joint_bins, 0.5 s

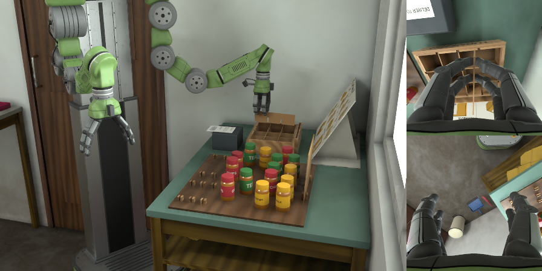R joints 9 -25 90 52 111 158 12, 462 -260 1021, 0 0 -100, 0 100 0, 126, tips 18 -74 147, 18 74 147, -18 74 147, -18 -74 147. L joints 58 -3 42 76 112 157 -6, 301 550 931, 0 -1 -100, -49 87 -1, 0, tips 19 6 145, 18 -7 145, -18 -6 146, -18 6 146. Torso joints 774. Base. Camera 1670 -800 1502, -75 57 -33, 60 80 -2

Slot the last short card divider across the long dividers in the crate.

128 128 128 128 128 128 128 255 128 128 128 128 128 128 128 128 128 128 128 128 134 137 115 130 134 122 147 0 128 128 128 128 128 128 128 128 128 128 128 128 128 128 128 128
